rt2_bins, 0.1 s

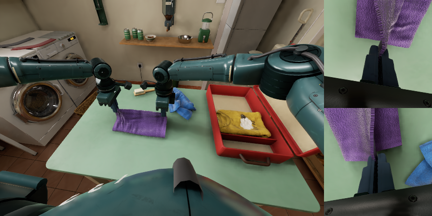R 477 60 90, 0 0 -100, 100 1 0, 3. L 472 290 87, 0 1 -100, -100 0 0, 3. Base. Head 9 46. Camera 109 12 507, 69 10 -72, 15 -99 0

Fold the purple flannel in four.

0 132 128 121 128 128 128 252 132 128 122 128 128 128 255 128 128 128 128 128
